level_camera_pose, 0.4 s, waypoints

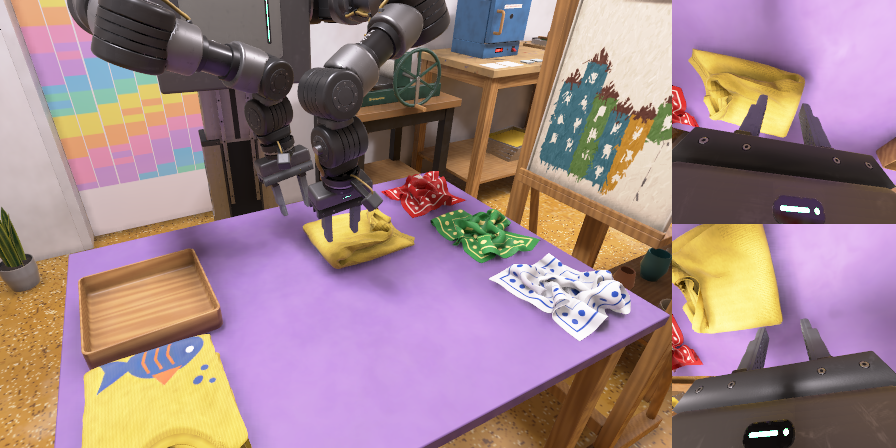R -91 449 818, 20 98 -3, -87 17 -46, 46. L 10 445 707, 2 97 23, -90 12 -42, 45. Base. Camera 1335, 0 52 85, 100 0 0
R477612454520598497413517454046 L502611427502597523410512458045 B500500500

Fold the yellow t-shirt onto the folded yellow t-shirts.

R482614456521598496413517454046 L499614423506596526410517459045 B500500499
